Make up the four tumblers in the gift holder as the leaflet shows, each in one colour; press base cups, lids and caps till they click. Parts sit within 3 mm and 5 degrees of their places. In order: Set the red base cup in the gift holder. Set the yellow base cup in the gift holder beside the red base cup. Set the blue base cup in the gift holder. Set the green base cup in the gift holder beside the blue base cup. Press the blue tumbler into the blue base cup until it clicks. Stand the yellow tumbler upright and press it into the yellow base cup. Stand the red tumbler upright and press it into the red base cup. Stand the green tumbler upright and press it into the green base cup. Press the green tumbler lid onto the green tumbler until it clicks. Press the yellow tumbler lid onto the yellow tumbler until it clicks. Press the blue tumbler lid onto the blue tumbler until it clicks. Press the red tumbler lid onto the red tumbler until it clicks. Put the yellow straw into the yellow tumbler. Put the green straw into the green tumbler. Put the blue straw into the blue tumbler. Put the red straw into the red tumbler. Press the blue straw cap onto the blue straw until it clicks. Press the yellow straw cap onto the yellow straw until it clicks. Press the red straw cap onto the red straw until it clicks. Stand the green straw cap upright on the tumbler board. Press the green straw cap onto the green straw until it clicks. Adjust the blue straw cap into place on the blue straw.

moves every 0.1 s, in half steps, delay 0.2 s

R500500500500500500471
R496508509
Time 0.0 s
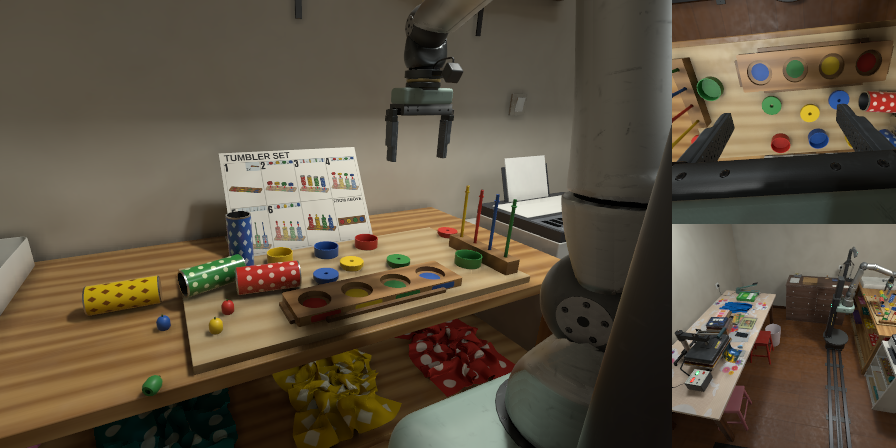C519 R540530434500600500409500458110e563456348

R493520524
R486536544
R479550561
R475560575
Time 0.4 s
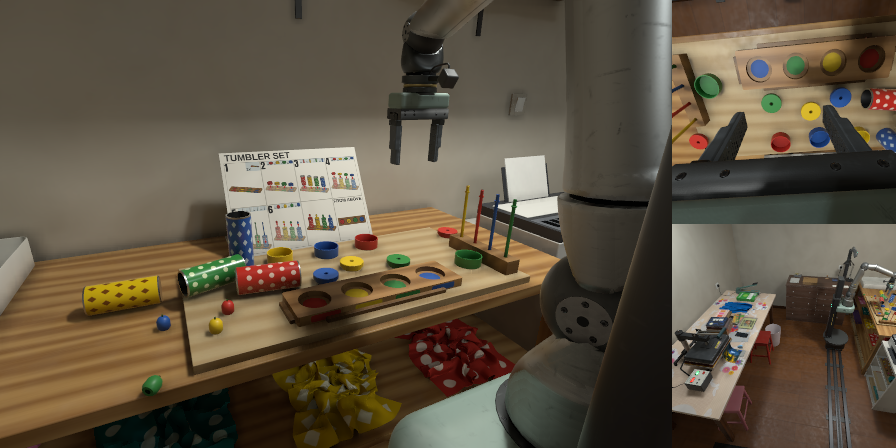C519 R539533438500600500409500458081e561457351

R475562578
R475562575
R476560573
R476560576
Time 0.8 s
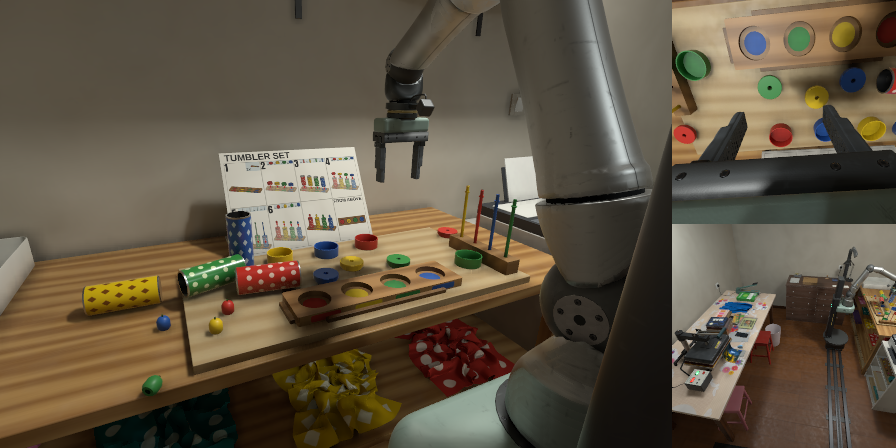C519 R533546454500600499409500458081e551463367

R475562575
R475562575
R475562575
R478562575
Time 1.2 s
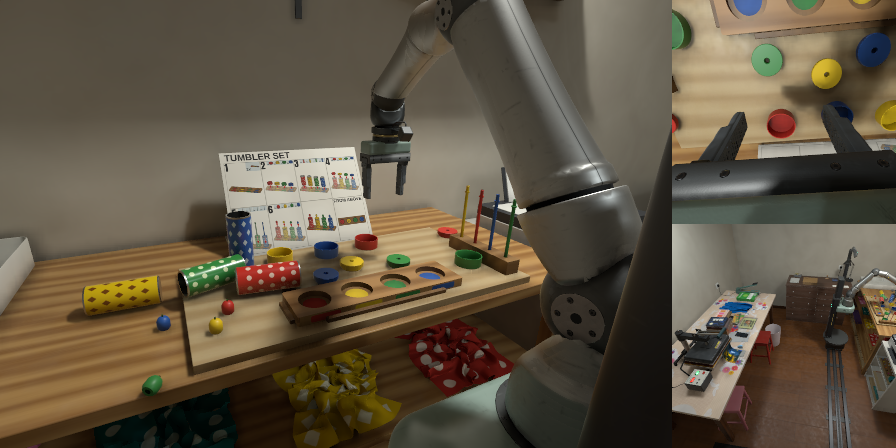C519 R528559471500600499409500458081e543473384

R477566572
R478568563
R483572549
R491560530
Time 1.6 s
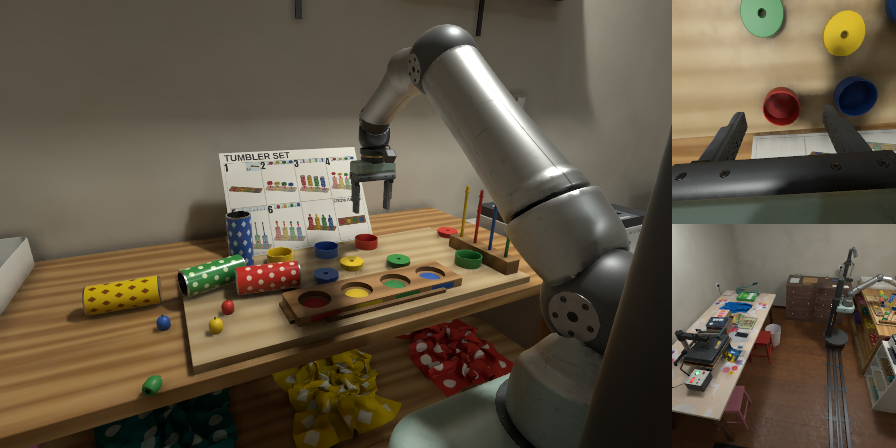C519 R523574487500600499409500458081e538488400

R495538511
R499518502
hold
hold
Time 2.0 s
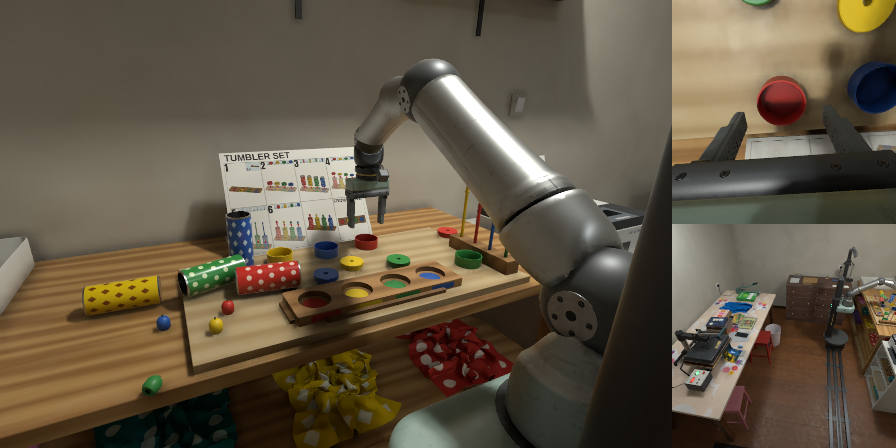C519 R521585492500600500409500458081e537499408

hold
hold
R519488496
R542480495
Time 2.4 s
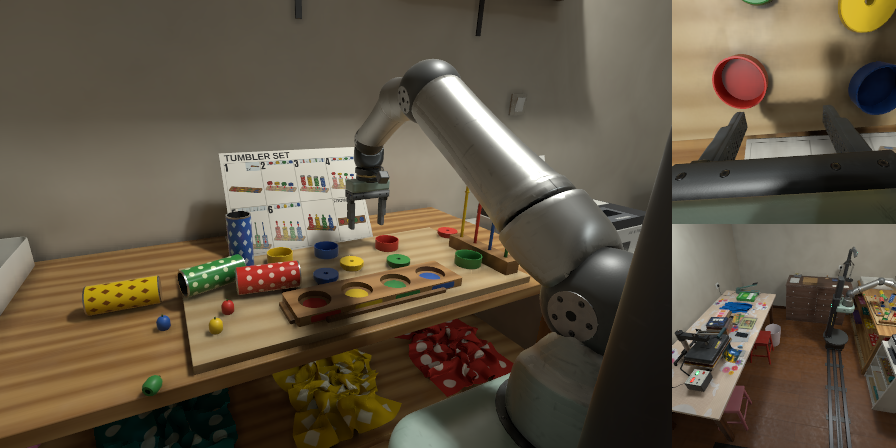C519 R521585493500600500409500458081e537499408

R565484494
R571496496
R548510497
R516520499
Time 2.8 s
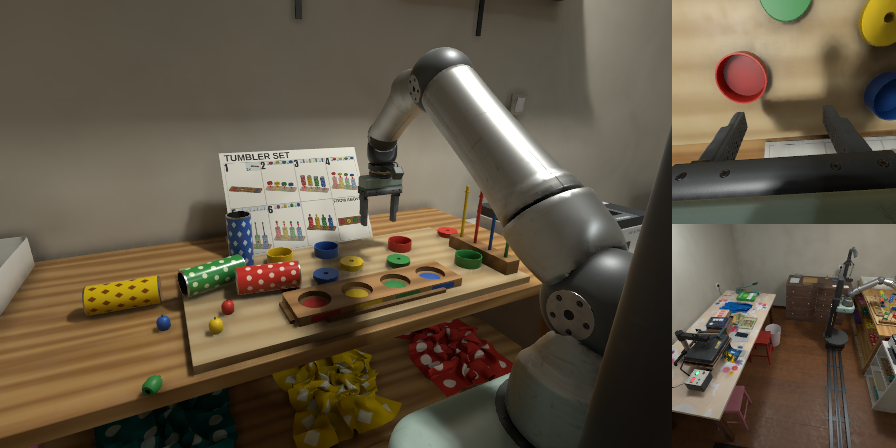C519 R529583492500600500409500458081e541495407

R498518499
hold
hold
R514486497
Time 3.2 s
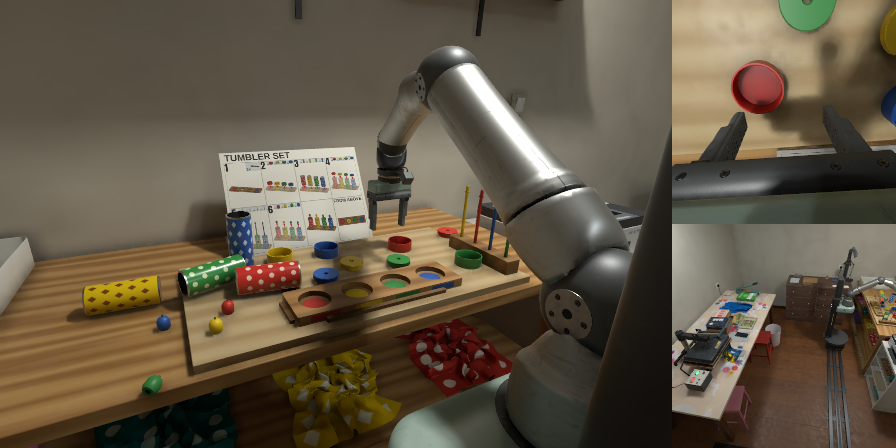C519 R536586491500600500409500458081e543494407

R531476494
R542484492e510484490
R541500494501500498500e509490494
R527514497e507498500
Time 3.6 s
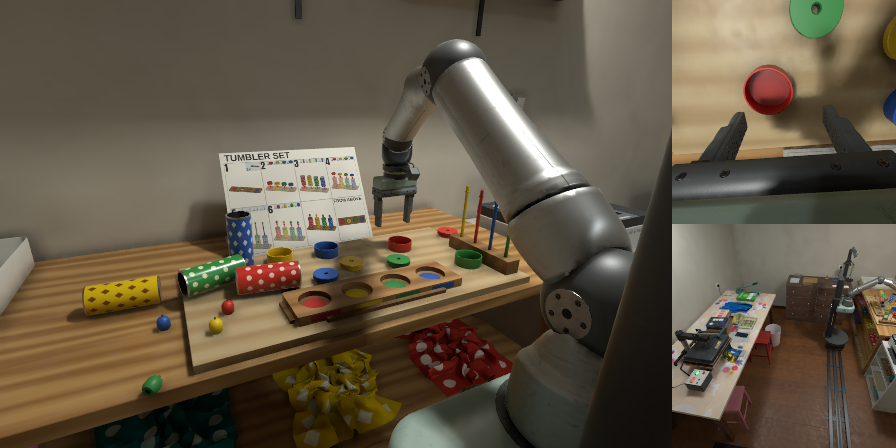C519 R540582490500600500409500458081e545492406

R511518498
R500514500
hold
hold
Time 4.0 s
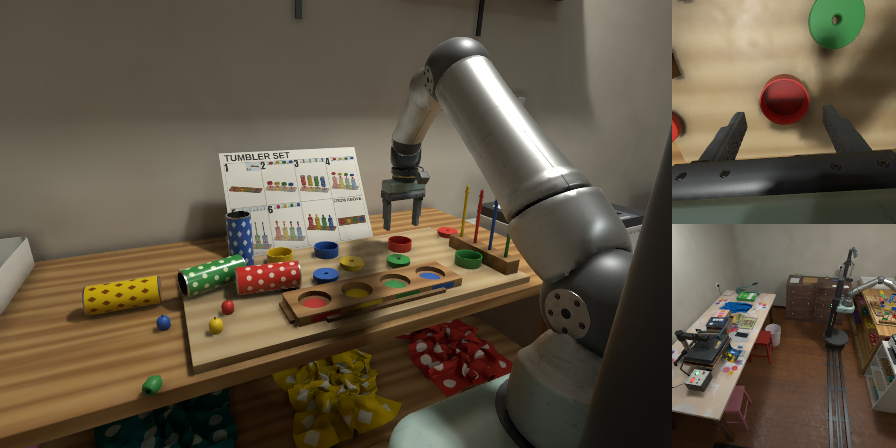C519 R545585489501600500409501458081e546491406

R500516500499500502500
R500532500
R500540500
R499540502
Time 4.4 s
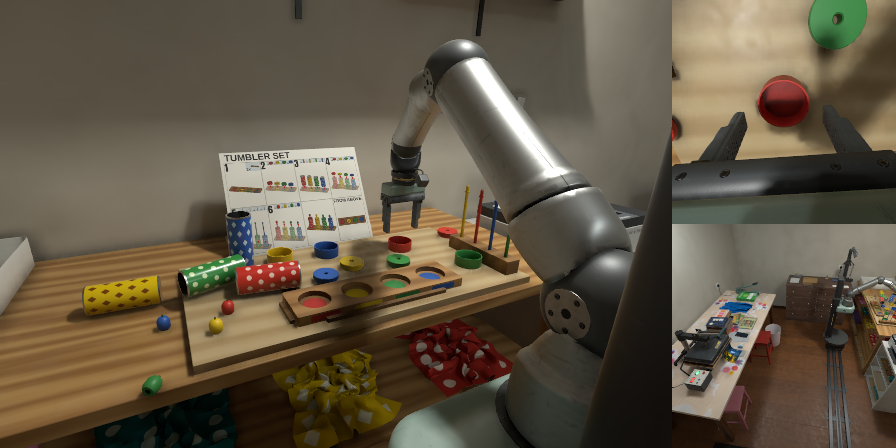C519 R545588489500600500409500458081e546492406

R500536500
R500526500
hold
R500504500
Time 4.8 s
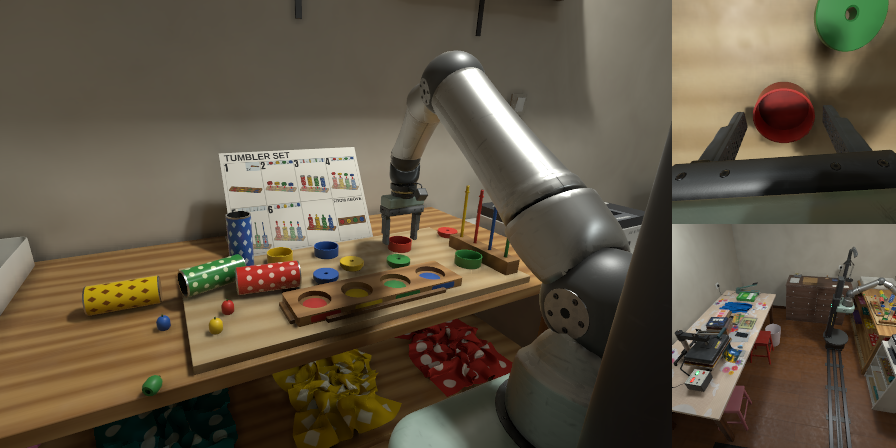C519 R545596490500600500409500458081e546496409

hold
hold
R500500500500500500480
hold
hold
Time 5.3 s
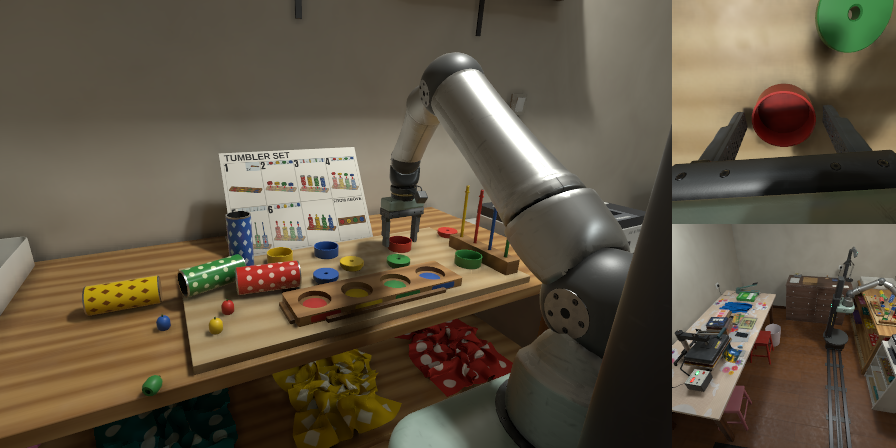C519 R545597490500600500409500458081e546496409

hold
R500494500
R500482500
R495464494
R485446483
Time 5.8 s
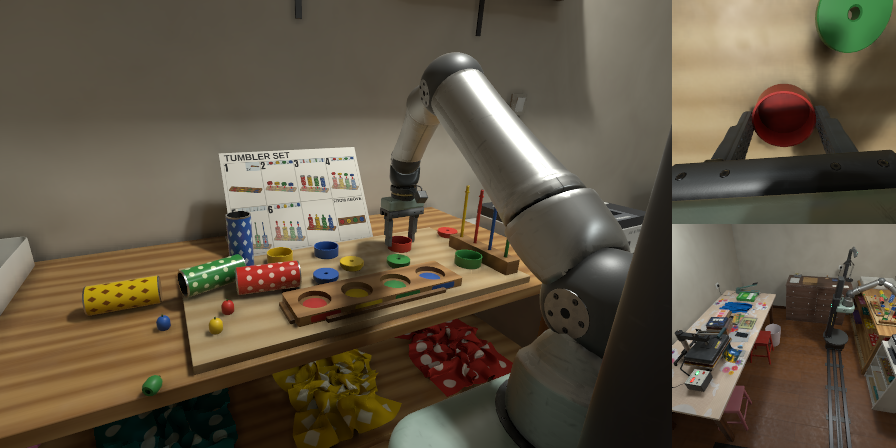C519 R545596490500600500409500458064e546496409

R473444462
R457460436
R442476419
R438484413
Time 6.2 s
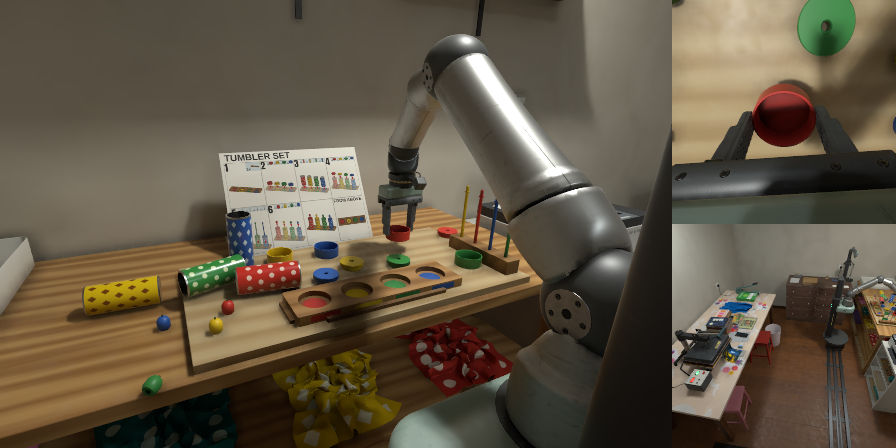C519 R541586485500600500409500458064e545489403

R438490413
R438492413
R438492413
R438492413
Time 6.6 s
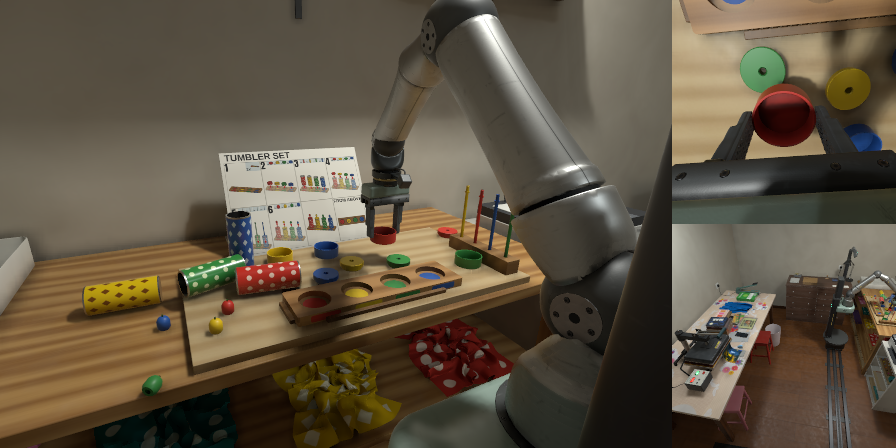C519 R528582467500600500409500458064e540478389

R438494413
R438494413e485476444
R438492413
R437492412
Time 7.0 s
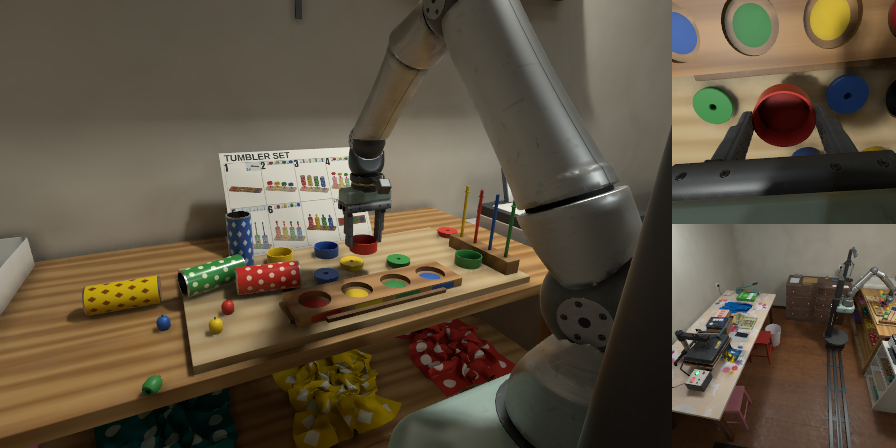C519 R514581447500600500409500458064e537471376

R438494413
R438496413
R442508419
R448526428
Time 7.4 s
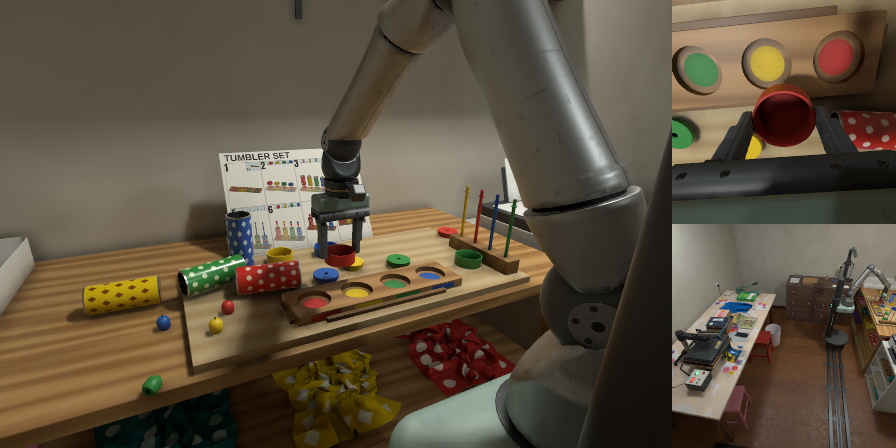C519 R500579428500600500409500458064e535466365

R462534449
R484532477
R498522496
hold
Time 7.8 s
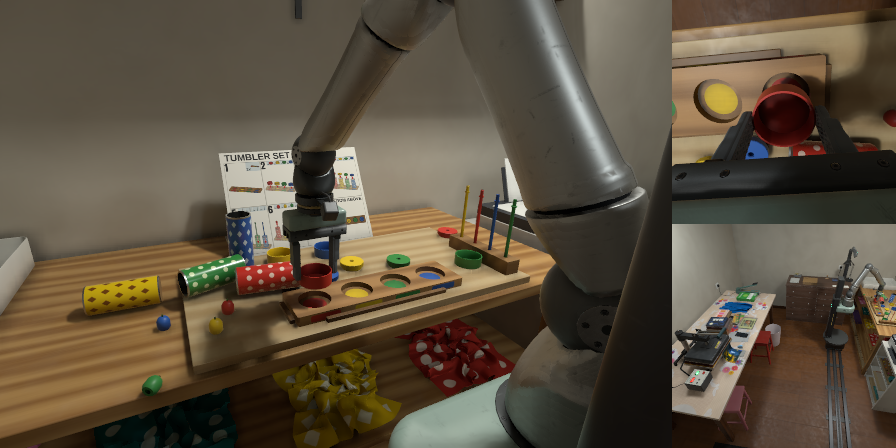C519 R489584413500600500409500458064e532466359

hold
R500500500
hold
R502508501
R505520503
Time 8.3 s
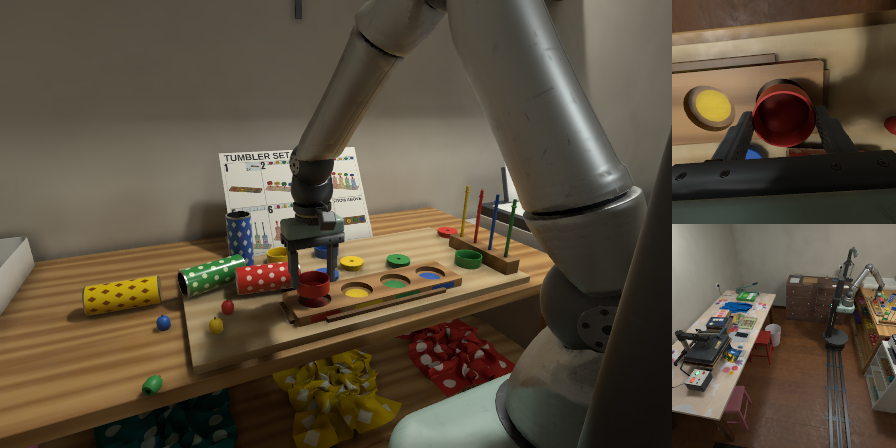C519 R489587412500600500409500458064e531467360

R505528503
R502530501
R500528500
R500520500
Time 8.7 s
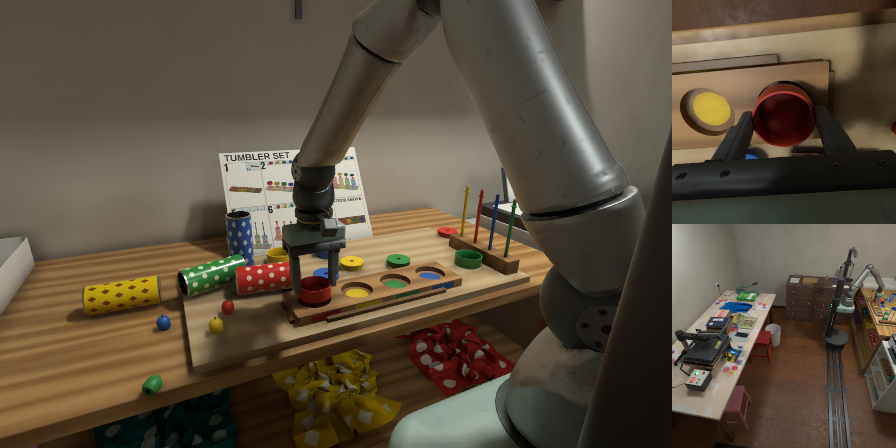C519 R490590413500600500409500458064e529468362

R500512500
hold
hold
R500504500500500500517
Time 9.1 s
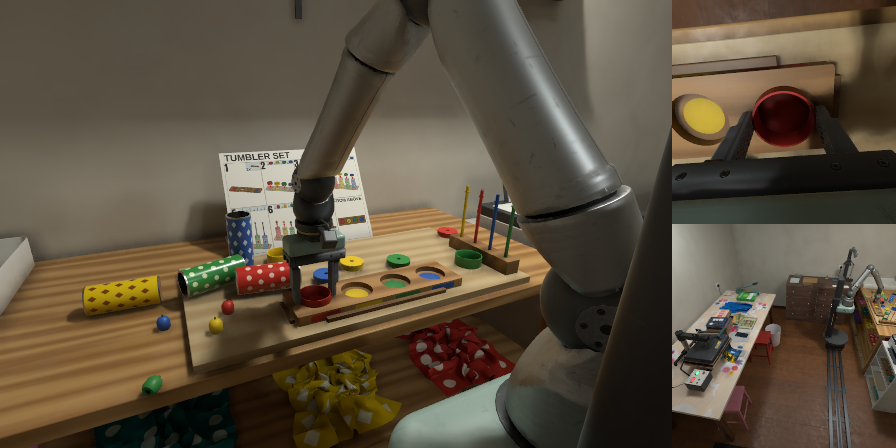C519 R489595413500600500409500458064e527470364

hold
hold
hold
R500492500
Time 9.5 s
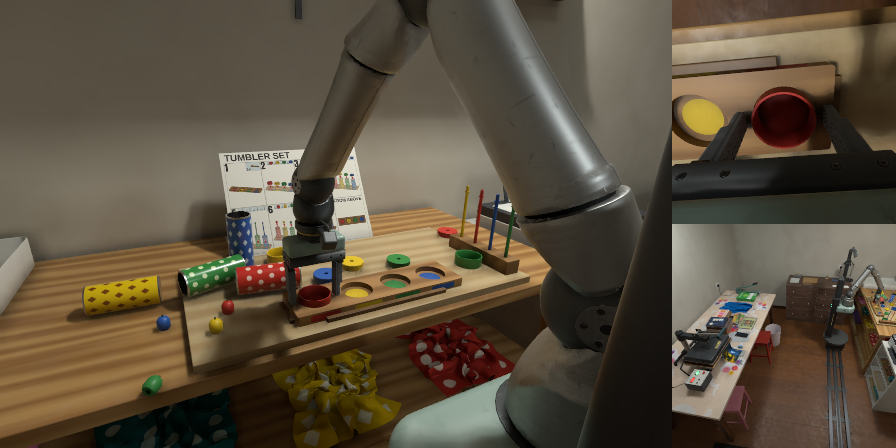C519 R489595413500600500409500458081e527470364

R500482500
R495468514
R486450534
R477448557
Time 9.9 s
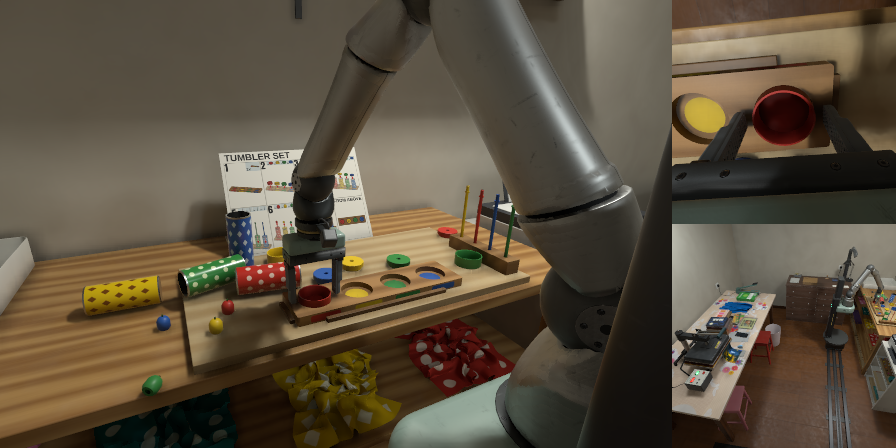C519 R489593413500600500409500458081e528469363

R468460578
R463476591
R461484595
R462486593e463546547
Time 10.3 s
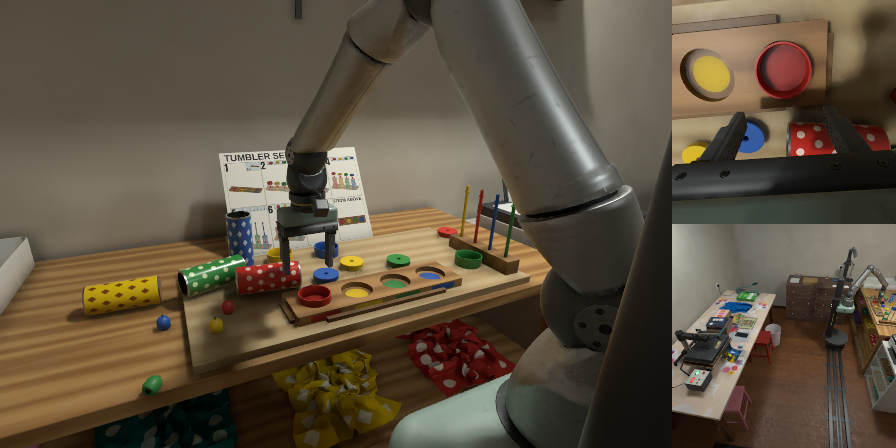C519 R485583424500600500409500458081e527471366

R462488593
R462490593
R463492596
R465504590
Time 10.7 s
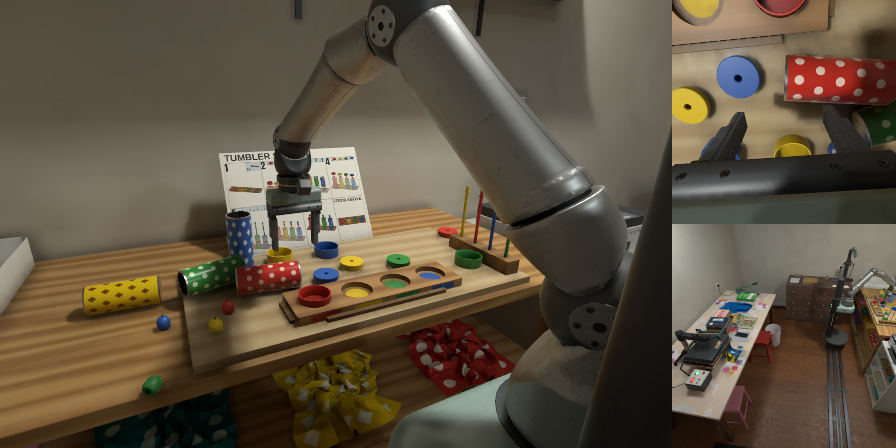C519 R477580443500600499409500458081e520481378

R468522578
R478530553
R488530524
R497520505
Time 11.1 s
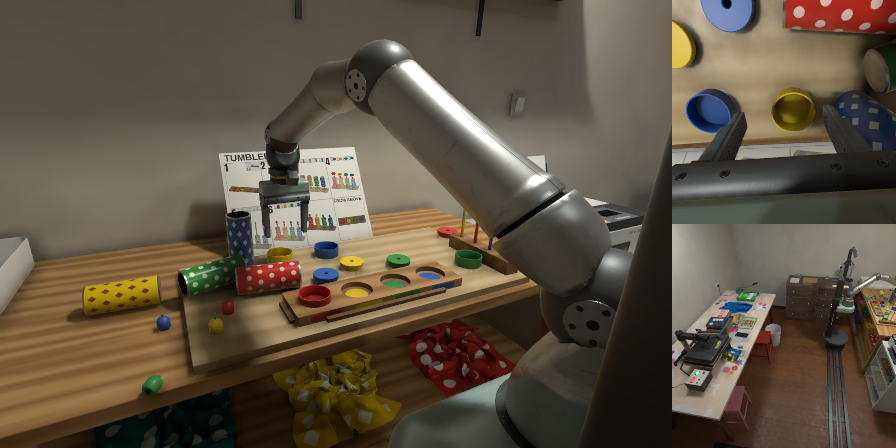C519 R469581465500600499409500458081e514497392

hold
hold
hold
hold
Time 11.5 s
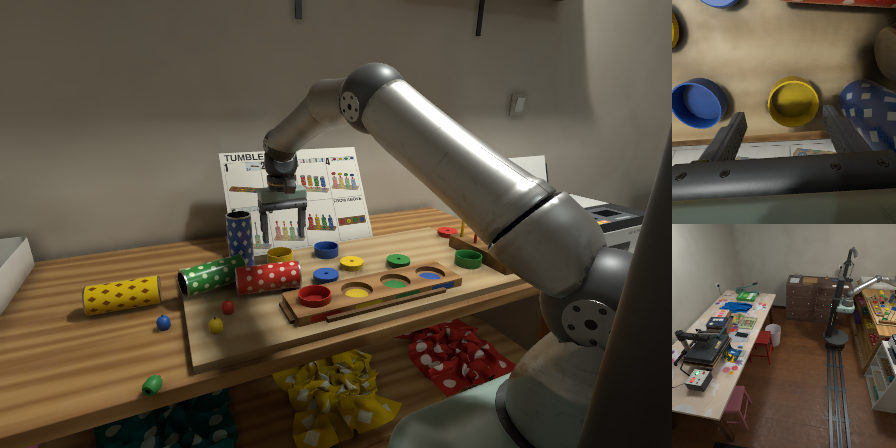C519 R468586468500600500409500458081e513501394

R488510499
R480524498
R484540499
R496544499502502501500
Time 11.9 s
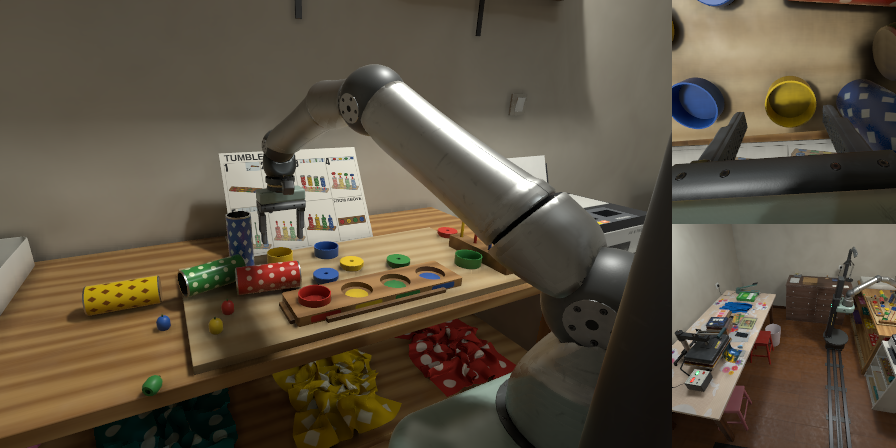C519 R466587468500600500409500458081e513502395

R500538500
R500528500
hold
R500504500
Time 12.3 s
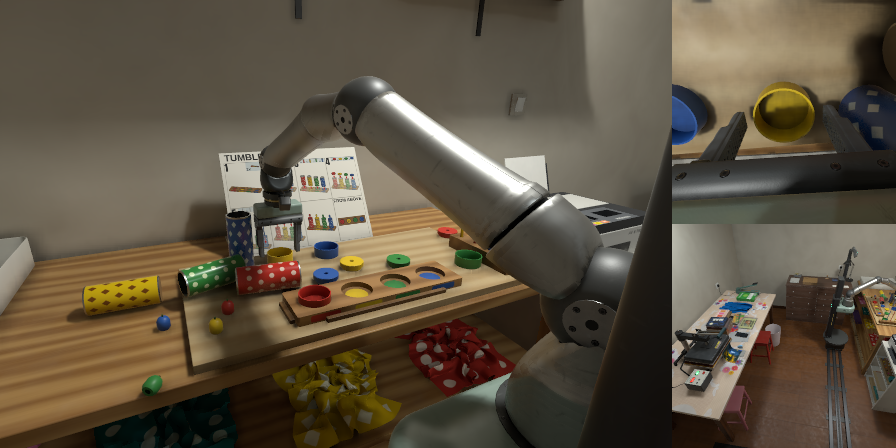C519 R464596468500600500409500459081e511506396

hold
hold
R500500500500500500480
hold
hold
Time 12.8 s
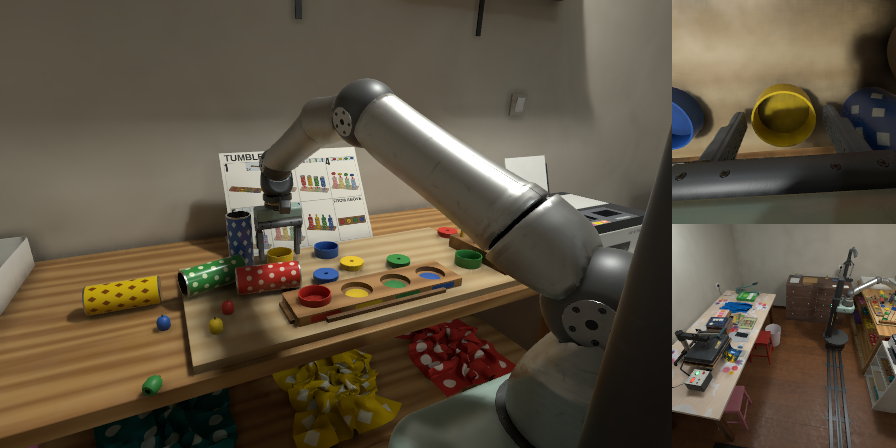C519 R464597468500600500409500459081e510507396

hold
R500498500
R500490500
R500476500
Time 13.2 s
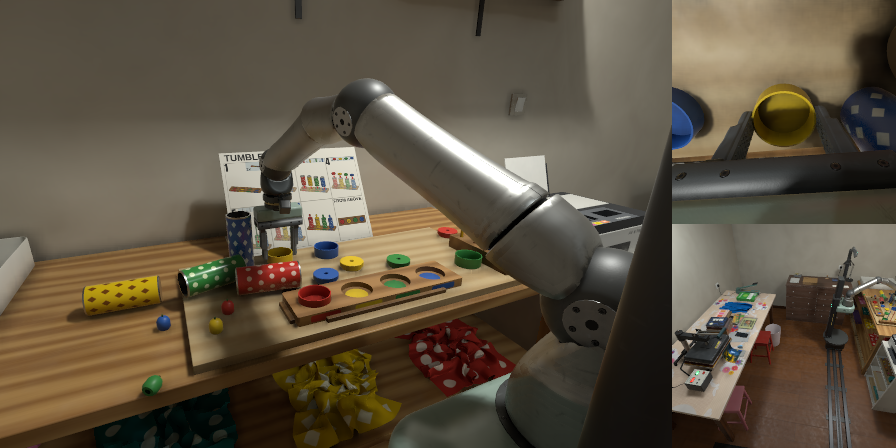C519 R464597468499600500409500459064e510507396

R506458495500502500500
R517444485500506500500
R539448464500512500500
R559464443500516500500
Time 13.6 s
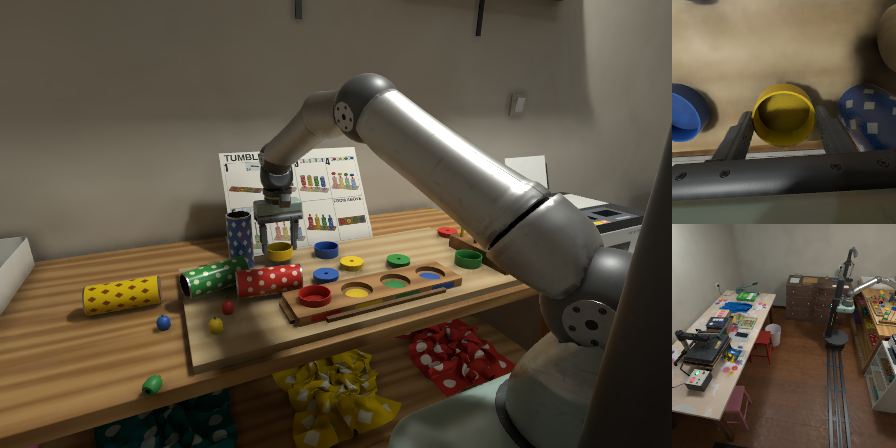C519 R465592467499600500409500460064e511504395

R568476433498516499500
R571482432498516499500
R572488431501518498500
R571490430501518498500
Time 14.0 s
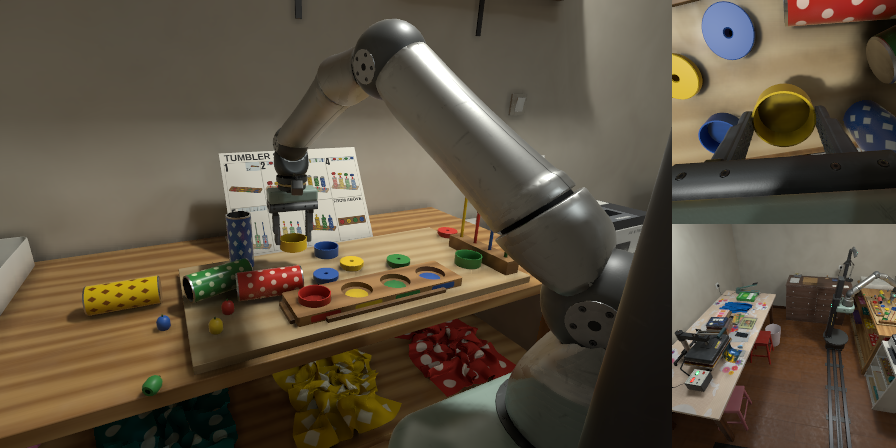C519 R476583456499600501405500469064e518487385

R571490432498516499500
R573490434498516499500e541452448
R572494431498518499500e542456446
R569500431498518499500e545462453
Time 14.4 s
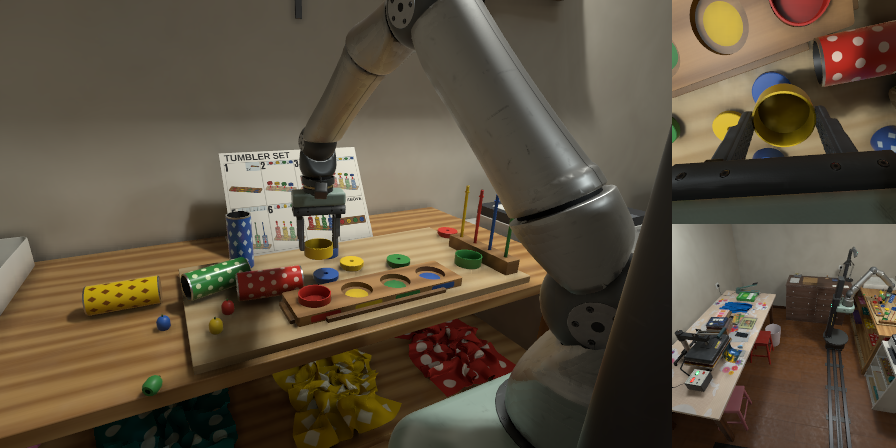C519 R492581441500600501402500482064e528473372

R563516441498516499500e536474466
R549530454500512500500
R527532475500508500500
R508524491
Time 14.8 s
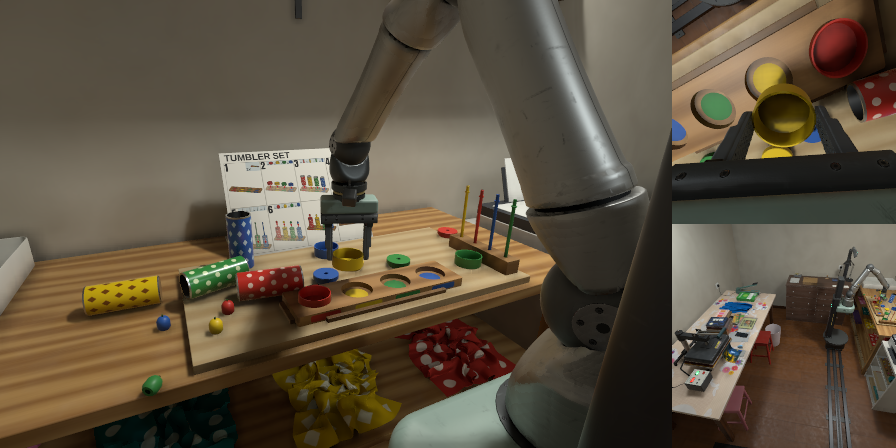C519 R507581426500600501400500495064e537465362

R500514500498500499500
hold
R500500500
hold
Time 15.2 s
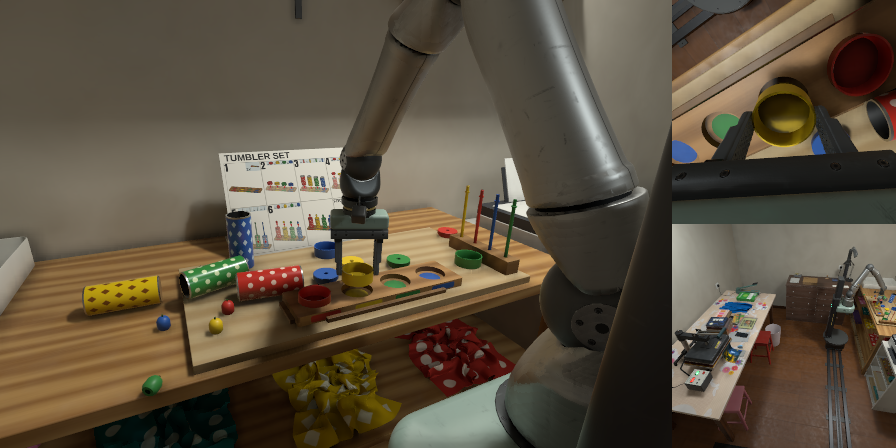C519 R511587423500600501400500499064e537465363

R500502500
R498514499
R498526499
R498530499
R500530500
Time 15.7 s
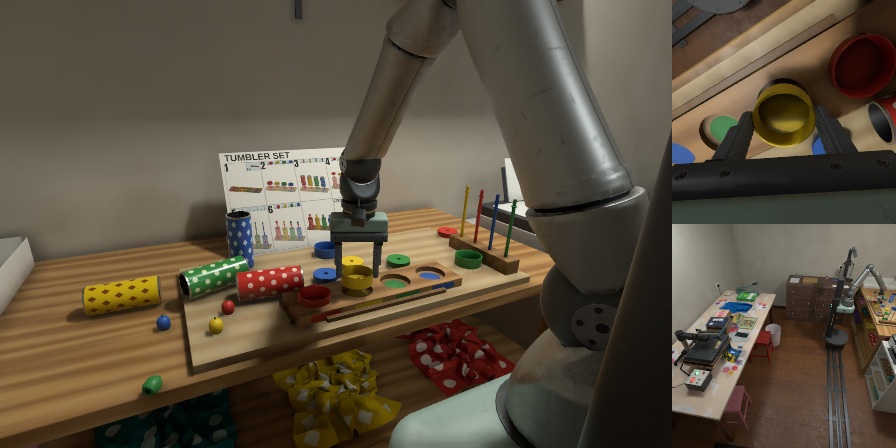C519 R511589423500600500400500499064e536466363

R500524500502500501500
R500516500
R500508500
hold
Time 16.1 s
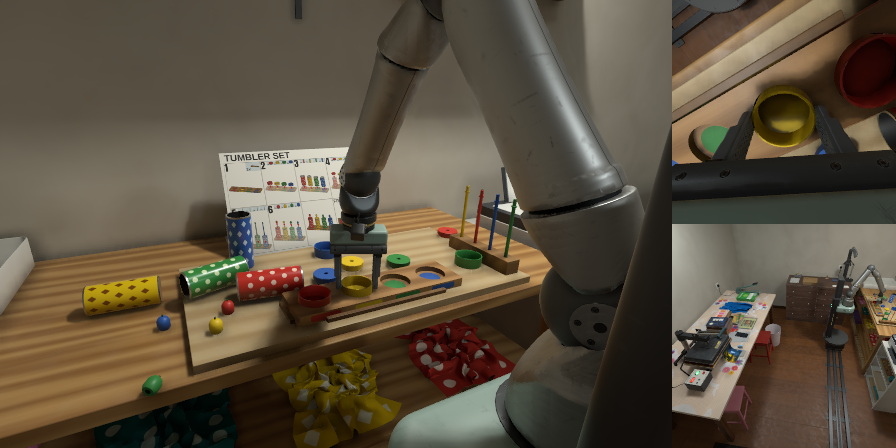C519 R511595423500600501400500499064e533468366

hold
R500504500500500500517
hold
hold
hold
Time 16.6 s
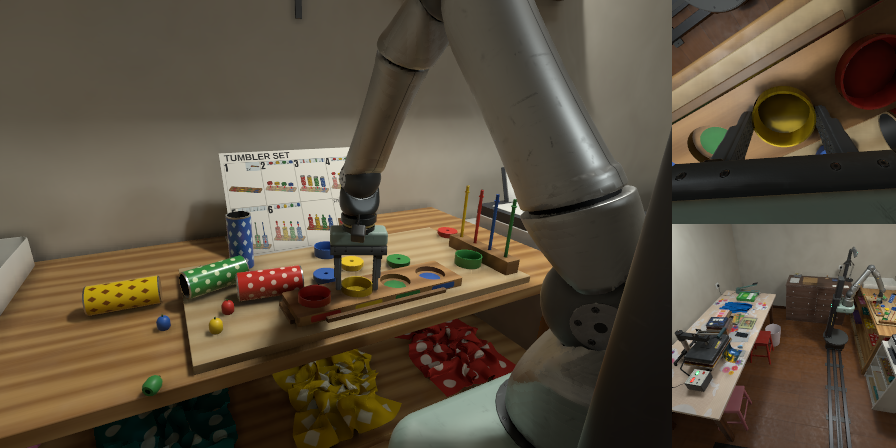C519 R511595423500600501400500499065e533468367

R500494500
R500484500
R496466512500496500500
R489448534500490500500
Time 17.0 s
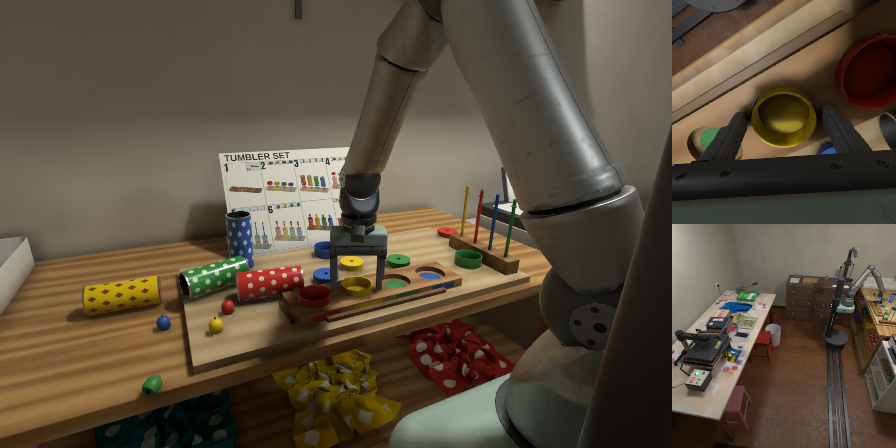C519 R511595422500600501400500499081e533468367

R482448558500486500500
R476462581498482499500
R471476592498480499500
R470482596500480500500
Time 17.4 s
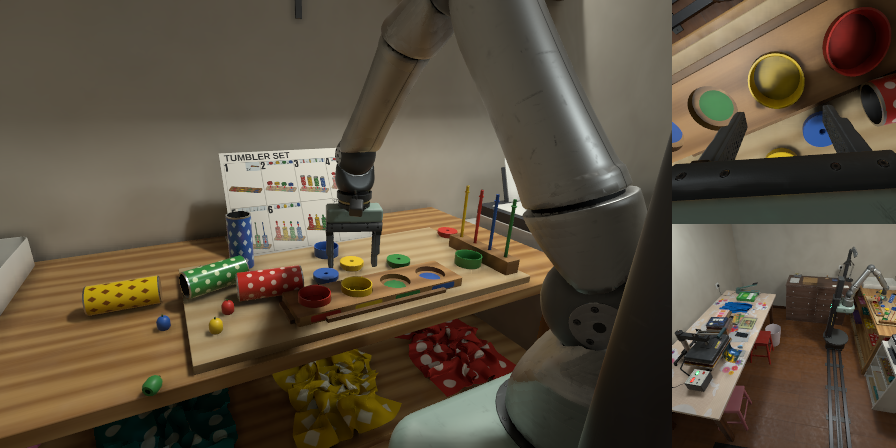C519 R509585430500600501400500492081e535467366

R470486596502482501500
R470488596500482500500
R470490596500480500500
R470492596500480500500
